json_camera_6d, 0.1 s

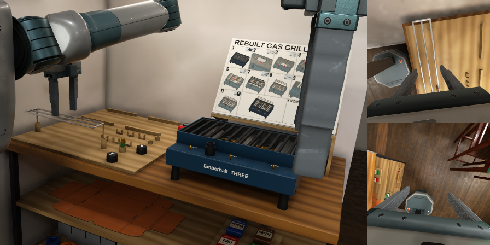R 124 16 369, -8 96 27, -29 24 -93, 128. L -410 -45 1267, -7 95 30, 42 -25 87, 76. Base. Camera 468, 8 -96 -27
{"right": {"position": [0.124, 0.016, 0.369], "rotation": [0.952, 0.155, -0.263, -0.294, 0.240, -0.925], "gripper": 0.128}, "left": {"position": [-0.410, -0.045, 1.267], "rotation": [-0.904, -0.187, 0.384, 0.422, -0.248, 0.872], "gripper": 0.076}, "base": [0.000, 0.000, 0.000]}

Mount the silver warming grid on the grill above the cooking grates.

{"right": {"position": [0.124, 0.016, 0.369], "rotation": [0.952, 0.154, -0.263, -0.295, 0.241, -0.925], "gripper": 0.128}, "left": {"position": [-0.410, -0.025, 1.271], "rotation": [-0.903, -0.192, 0.385, 0.425, -0.257, 0.868], "gripper": 0.076}, "base": [0.000, 0.000, 0.000]}
